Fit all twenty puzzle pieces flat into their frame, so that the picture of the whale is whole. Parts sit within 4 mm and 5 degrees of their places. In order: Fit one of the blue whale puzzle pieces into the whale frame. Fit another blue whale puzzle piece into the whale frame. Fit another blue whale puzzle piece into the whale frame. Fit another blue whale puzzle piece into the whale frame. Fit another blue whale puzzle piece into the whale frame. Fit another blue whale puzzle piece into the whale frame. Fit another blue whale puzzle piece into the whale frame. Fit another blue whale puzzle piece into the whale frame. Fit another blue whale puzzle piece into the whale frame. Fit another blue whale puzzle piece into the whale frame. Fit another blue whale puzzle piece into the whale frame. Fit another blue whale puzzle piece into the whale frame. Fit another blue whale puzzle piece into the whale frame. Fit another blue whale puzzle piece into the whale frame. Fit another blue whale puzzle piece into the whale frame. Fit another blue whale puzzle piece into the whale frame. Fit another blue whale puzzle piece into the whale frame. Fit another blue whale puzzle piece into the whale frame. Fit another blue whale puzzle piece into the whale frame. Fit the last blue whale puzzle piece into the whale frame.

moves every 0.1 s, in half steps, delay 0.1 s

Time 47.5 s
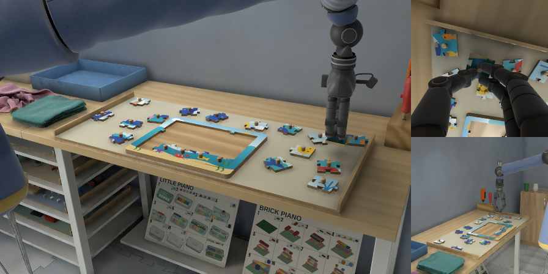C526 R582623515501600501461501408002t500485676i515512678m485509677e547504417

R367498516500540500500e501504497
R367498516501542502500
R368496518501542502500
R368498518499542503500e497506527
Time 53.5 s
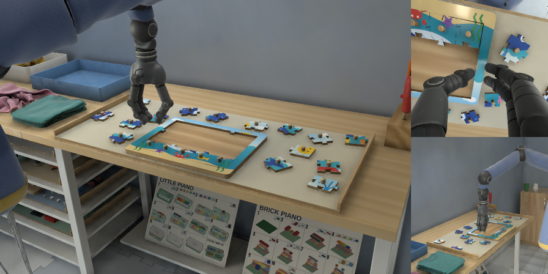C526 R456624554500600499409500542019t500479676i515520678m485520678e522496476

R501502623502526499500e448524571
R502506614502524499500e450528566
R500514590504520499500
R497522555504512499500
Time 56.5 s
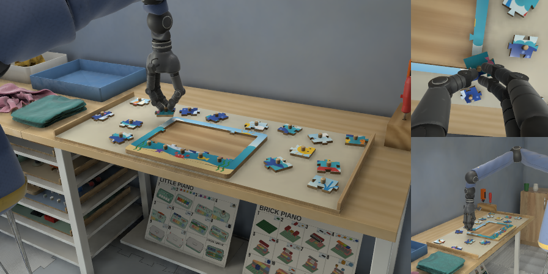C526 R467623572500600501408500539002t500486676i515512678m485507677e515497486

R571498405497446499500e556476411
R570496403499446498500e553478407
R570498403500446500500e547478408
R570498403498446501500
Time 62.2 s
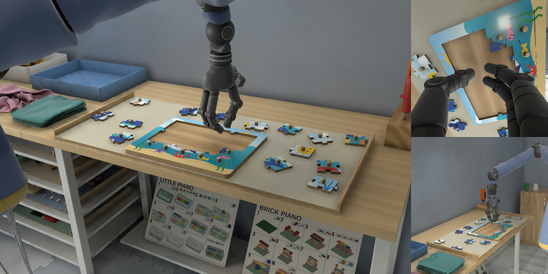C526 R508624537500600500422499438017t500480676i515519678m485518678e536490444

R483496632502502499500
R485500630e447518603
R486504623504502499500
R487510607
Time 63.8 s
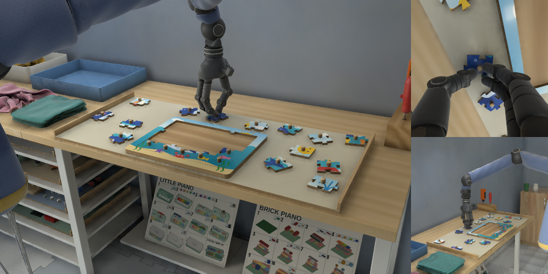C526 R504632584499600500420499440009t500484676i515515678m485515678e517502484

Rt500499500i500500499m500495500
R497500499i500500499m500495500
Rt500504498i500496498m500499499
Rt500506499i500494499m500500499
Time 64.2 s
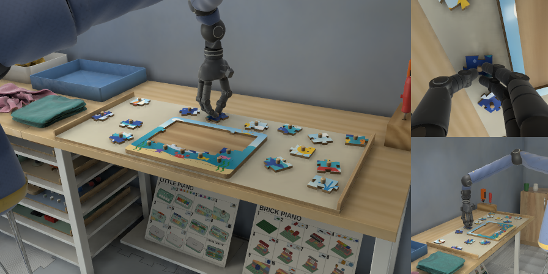C526 R504633584500600500420500440003t500486677i515514678m485509678e517502484

hold
Rt500504499i500495499
R497496499
R497476499
R498452494502496499500
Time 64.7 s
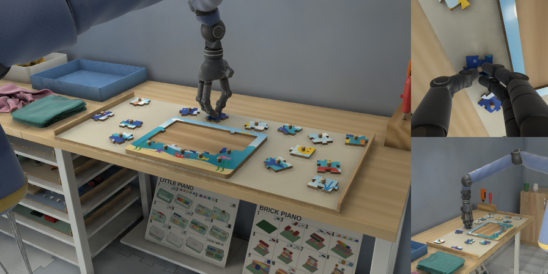C526 R504633584500600500420500440001t500487677i515513679m485509677e517502484

R496446472502478499500e506456476
R492460445500456500500
R491474424498440501500
R492488416498430501500
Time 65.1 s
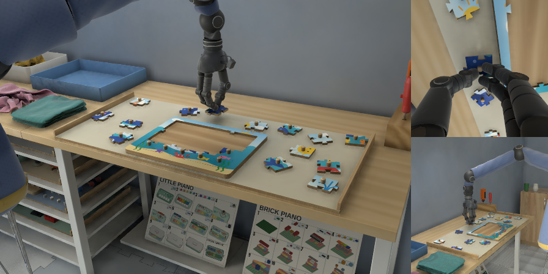C526 R504624578500600501431501428001t500487677i515513679m485509677e519493478

R490494412500426500500
R490498410500428500500e531482439
R490496410498428501500e536496435
R490498410498428501500e534502438
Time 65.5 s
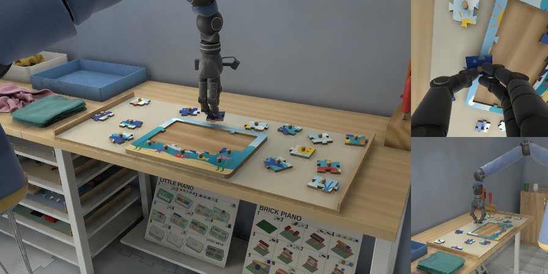C526 R502623559500600501478501403001t500487677i515513679m485509677e525485464

R492498411498428501500e539512432
R492498411498426501500e534508432
R492498411498426501500
R489498414498428501500
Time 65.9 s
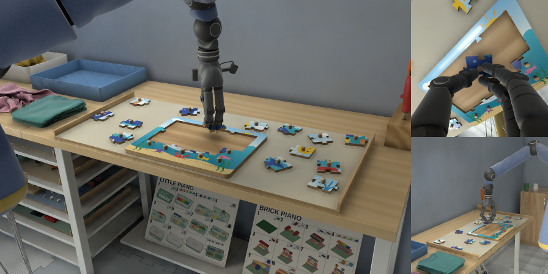C526 R500623539500600501532501405001t500487677i515513679m485509677e533485449

R489502421498436501500e530520437
R491506431498444501500e531532441
R496512450500460500500
R495512470499474498500
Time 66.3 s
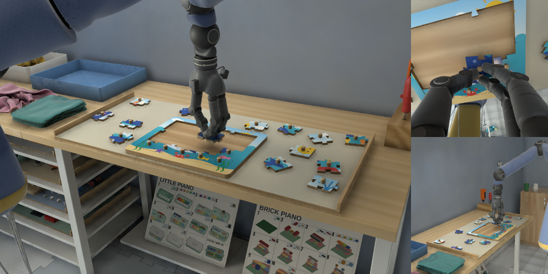C526 R498624522500600500573500432001t500487677i515513679m485509677e538487435

R495508487497488499500
hold
hold
hold
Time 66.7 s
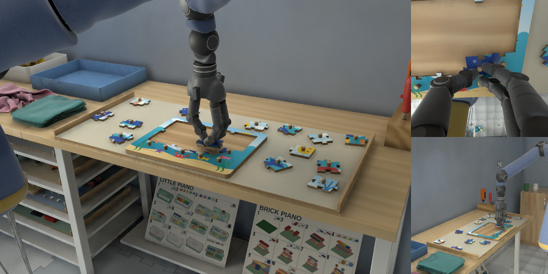C526 R498626518500600500581500441001t500487677i515513679m485509677e539487433

hold
hold
R498500501500502500500
R496506501500504500500
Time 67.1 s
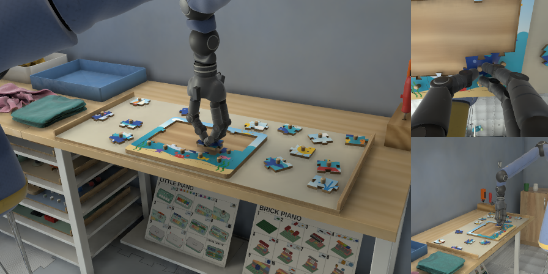C526 R498626518500600500581500441001t500487677i515513679m485509677e539487433

R496508501500506500500
R497508503500506500500
R496508501
R496508501
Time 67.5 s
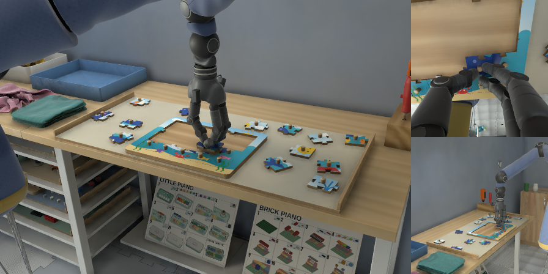C526 R498628518500600500578500438001t500487677i515513679m485509677e539489434

R497506499
R497504499
R498504501
R498504501
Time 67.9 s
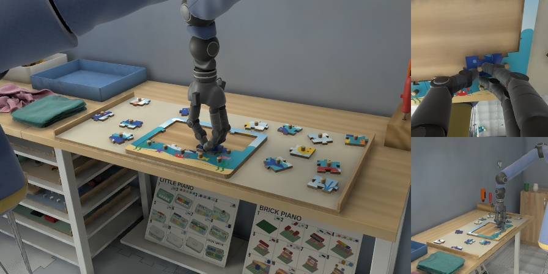C526 R498630518500600500578500438001t500487677i515513679m485509677e540490435

R498506501
R497504499
R497502499
hold
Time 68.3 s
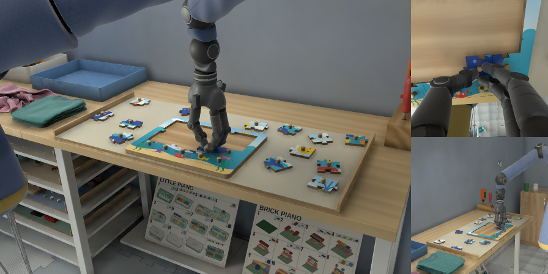C526 R498632518500600500578500438001t500487677i515513679m485509677e540491435

hold
Rt500498500i500502500m500502500
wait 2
Rt500498499i500502500m500502500
Rm500502500
Rt500498500i500502501
Rt500497500i500502501m500503500
Rt500497501m500503501
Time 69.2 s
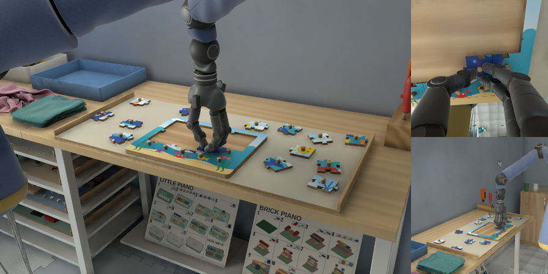C526 R498632518500600500578500438007t500484676i515515678m485512677e540492435

Rm500503501
Ri500501501m500503501
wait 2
R498476501
R496456506i500500499m500499500
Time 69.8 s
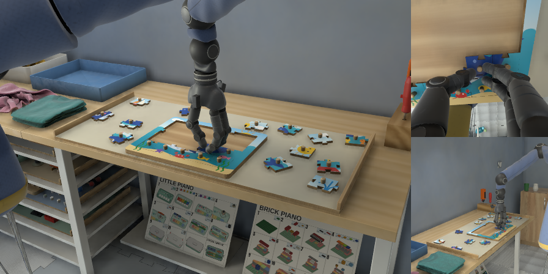C526 R498632518500600500578500438012t500481677i515515679m485516678e540492435

R488456537t500497500i500505499m500504500e485474523
R480470572e476482560
R473484604i500504500e467496589
R470494618500498500500e461506602
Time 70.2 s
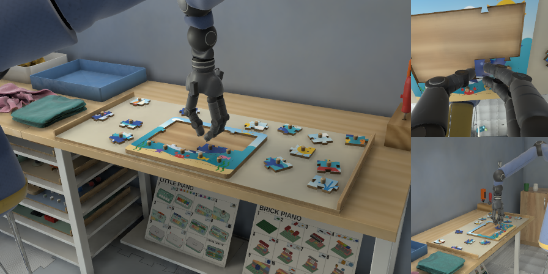C526 R496624526500600500578500438016t500480677i515518678m485518678e537487441

R468498621
R470496620
R468498621502498499500
R468498621
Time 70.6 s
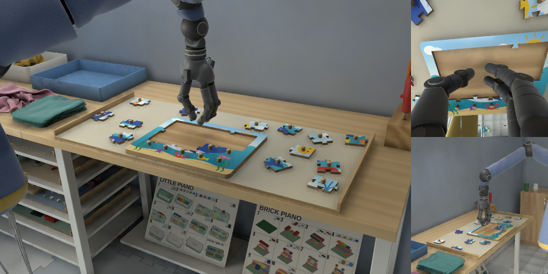C526 R490624552499600499579500438019t500479677i515520678m485520678e527488463

R467498623e436516597
R468498621
R471502611503498497500
R476510595
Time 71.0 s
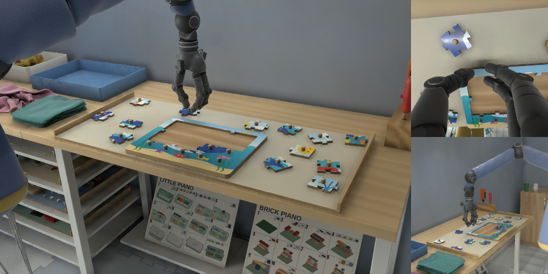C526 R485624576499600499579500439019t500478677i515520678m485520678e513491485

R482518565502498499500
R490520536
R496512512
R498504501
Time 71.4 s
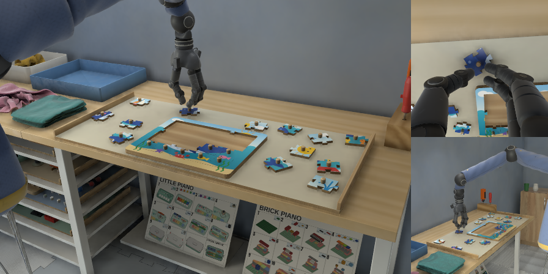C526 R481628594500600499580500440019t500478677i515520678m485520678e503496497

hold
hold
R498506501t500506500i500495500m500495500
R499514503
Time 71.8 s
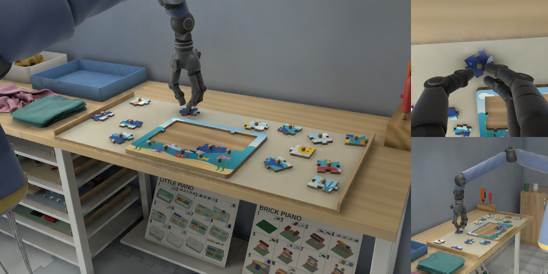C526 R481628595500600500580500440019t500478677i515520678m485520678e503497497

R499518503t500506500i500494500m500495500
R498516501t500506500i500494500m500495500
R497512499t500506500i500494500m500495500
R497506499t500503500i500498500m500495500
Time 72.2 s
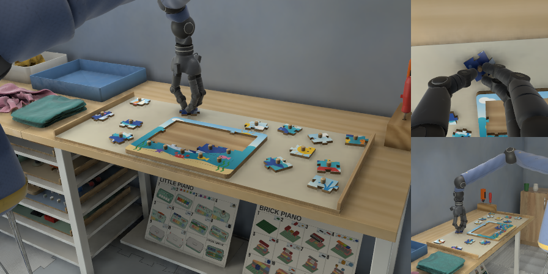C526 R481632595500600500580500440008t500484677i515515678m485515678e503500498

Rt500500499i500499499m500494500
Rt500503499i500496499m500499500
Rt500506498i500494498m500498499
hold
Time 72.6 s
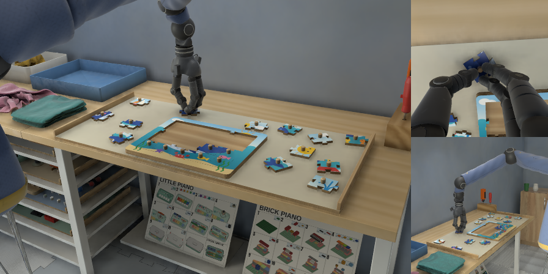C526 R481633595500600500580500440003t500486677i515514679m485509678e503500498

Rm500499499
hold
R497498499
R497476499
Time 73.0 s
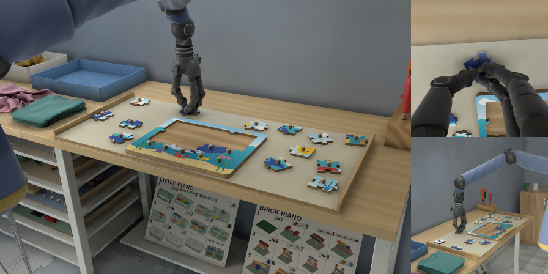C526 R481633595500600500580500440001t500487677i515513679m485508677e503500498

R498452494500504500500
R500448470500526500500
R502458444500550500500
R506476425500568500500
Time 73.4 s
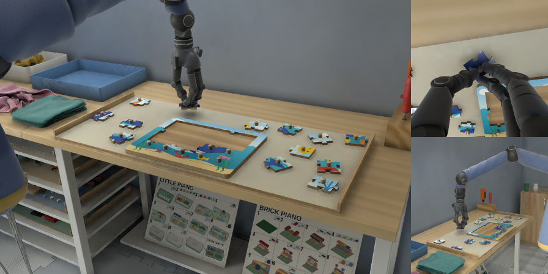C526 R481625591500600500571500430000t500488677i515514679m485508677e506496495

R508488418500576500500e558512440
R506496412498580501500e558518438
R504498413498580501500e555522437
R504498413498580501500e553524435
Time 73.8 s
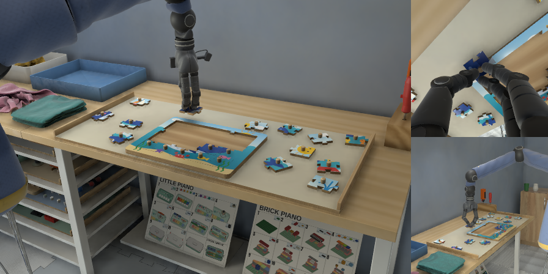C526 R483623573500600501522501402000t500488677i515514679m485508677e519497480

R506498412498580501500e550524434
R506498412498580501500e537496439
R506498414498578501500e531484439
R504496415498578501500e534498436
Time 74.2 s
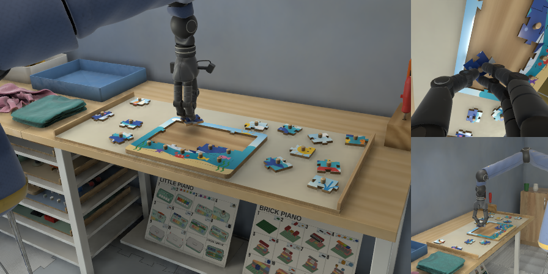C526 R484623556500600501470501405000t500488677i515514679m485508677e529499465

R506500412498580501500
R506502419498574501500
R505506428498566501500
R502510448498550501500
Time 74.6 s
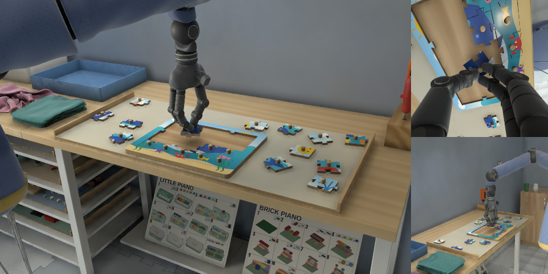C526 R486623535500600501419500442000t500488677i515514679m485508677e537500450

R499512468498530501500e511514479
R497508486498514501500
hold
hold
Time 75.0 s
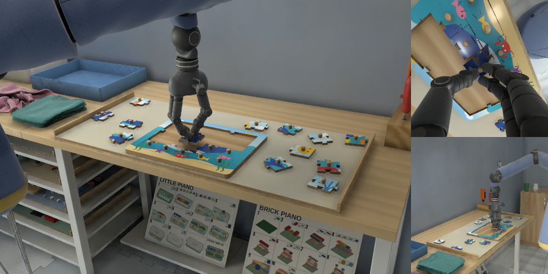C526 R486626529500600500409500459000t500488677i515514679m485508677e540503444

R497498499
R499498498499500498500
R499502498499504498500
R499506498500506500500
R499508498500508500500
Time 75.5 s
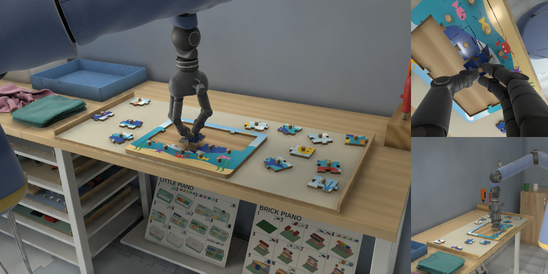C526 R486626529500600500408500460000t500488677i515514679m485508677e540503444

R501508497500508500500
R499508498
R497508499
R498506501
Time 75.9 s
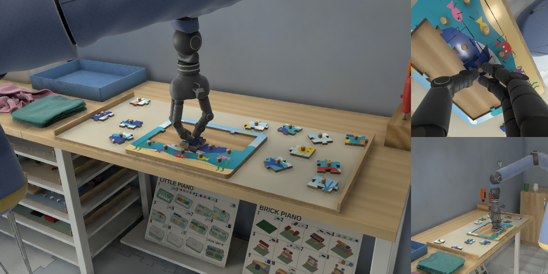C526 R487629529500600500406500465000t500488677i515514679m485508677e540505444

R498504501
R497506499
R497506499
R497506499
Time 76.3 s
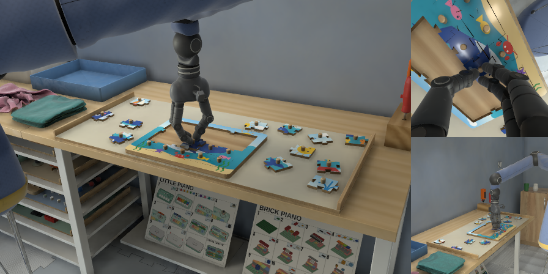C526 R487630529500600500406500465000t500488677i515514679m485508677e541507444

R496506500
hold
hold
hold
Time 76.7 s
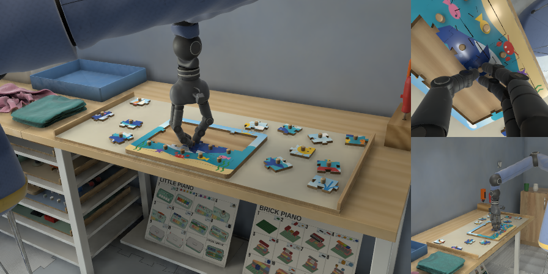C526 R487632529500600500406500465000t500488677i515514679m485508677e541508445

Rt500498500i500502500m500502500
hold
hold
Rt500498500i500502500m500502500
Rm500502500
Rm500502500
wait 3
R497476499i500500501m500501500
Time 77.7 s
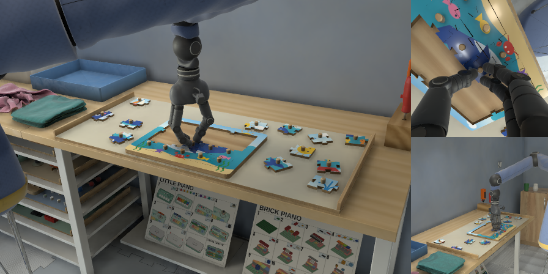C526 R487632529500600500406500465006t500486677i515516679m485512677e541508445

R493456503502498499500t500501500i500499500m500499500
R468456523502490499500t500495500i500504500m500505501e482466526
R440470546500480500500t500493500i500504499m500507501e458442569
R416484566497472499500e445452598
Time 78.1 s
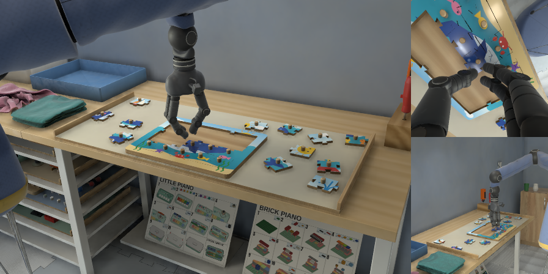C526 R482625532500600501408500460009t500484677i515517679m485513678e539503446

R404492575500466500500t500497500e442478603
R398498577500464500500m500502500e444496600
R402496575500466500500e439500598
R400498574500466500500m500501500e435502595
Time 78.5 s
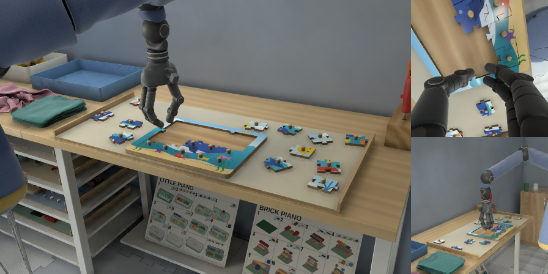C526 R462624548500600499421500438018t500479677i515520678m485519678e526495469

R398498575503466501500e429500591
R398498575503464501500
R398498577502464499500
R398498577500466500500
